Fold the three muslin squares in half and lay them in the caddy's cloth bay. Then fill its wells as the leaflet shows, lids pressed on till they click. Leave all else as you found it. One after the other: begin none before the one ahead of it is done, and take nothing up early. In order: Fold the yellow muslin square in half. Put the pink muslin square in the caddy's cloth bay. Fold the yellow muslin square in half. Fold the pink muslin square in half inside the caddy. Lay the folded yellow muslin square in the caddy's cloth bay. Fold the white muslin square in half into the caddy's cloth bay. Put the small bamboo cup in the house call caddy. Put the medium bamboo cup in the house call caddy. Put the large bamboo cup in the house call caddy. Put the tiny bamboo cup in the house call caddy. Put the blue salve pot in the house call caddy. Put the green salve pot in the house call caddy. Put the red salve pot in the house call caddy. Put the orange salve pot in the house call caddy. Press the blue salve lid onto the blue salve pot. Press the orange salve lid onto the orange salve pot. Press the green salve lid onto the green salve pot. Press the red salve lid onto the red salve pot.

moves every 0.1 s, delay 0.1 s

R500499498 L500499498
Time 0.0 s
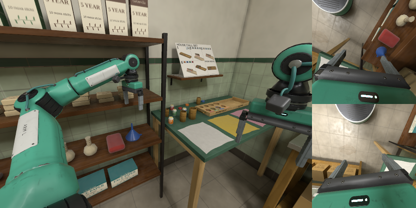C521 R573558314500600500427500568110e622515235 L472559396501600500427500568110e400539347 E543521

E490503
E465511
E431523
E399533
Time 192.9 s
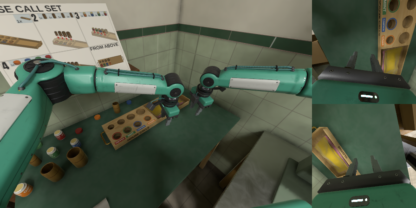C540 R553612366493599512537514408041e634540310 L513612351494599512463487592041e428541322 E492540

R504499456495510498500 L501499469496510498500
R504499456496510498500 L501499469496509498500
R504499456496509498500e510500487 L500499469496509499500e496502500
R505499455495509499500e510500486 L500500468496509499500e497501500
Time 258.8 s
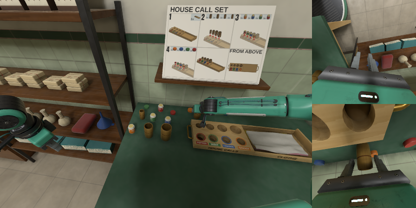C540 R572639396506577564400500509062e636556311 L404609314499599514411493546023e341552238 E492540

hold
R500499499500500500497
hold
R500499499500500500497
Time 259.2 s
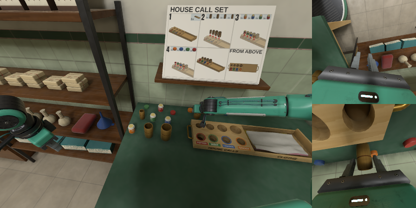C540 R572639396506577564400500509056e636556311 L404609314499599514411493546023e341552238 E492540

hold
R500499499500500500497
hold
R500499499501500500497
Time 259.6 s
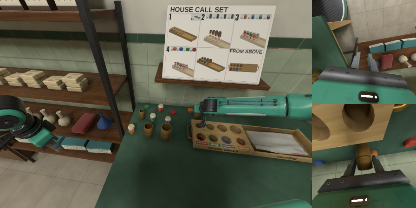C540 R572639396506577564400500509050e636556311 L404609314499599514411493546023e341552238 E492540

hold
R501499499500500500497
hold
R500499499500500500497
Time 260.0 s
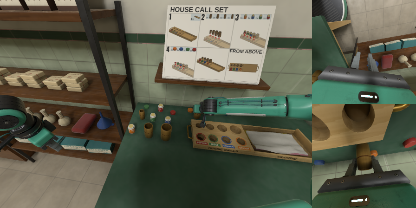C540 R572639396506577564400500509044e636556311 L404609314499599514411493546023e341552238 E492540

R500499499
R500499499500500500497
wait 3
R501495498 Le500504501
R501490497
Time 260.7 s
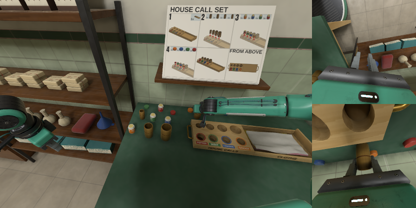C540 R572639396506577564400500509041e636556311 L404609314499599514411493546023e341552238 E492540

R501487496
R501486496
R503487492
R504486488
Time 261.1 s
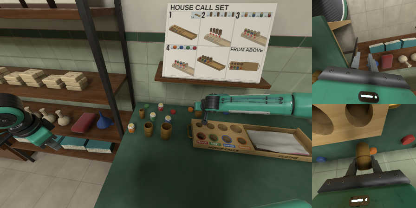C540 R572633395506577564400500509041e638554309 L404607314499599514411493546023e341552238 E492540

R505484486
R505485485
R507490481e511496486
R510494476
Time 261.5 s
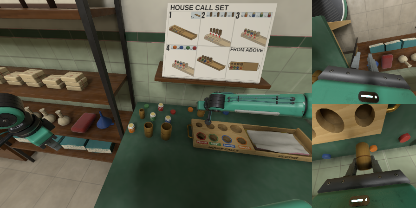C540 R574627390506577564400500509041e642553304 L404607314499599514411493546023e341552238 E492540

R511497473
R511499472
R511498473
R511498475
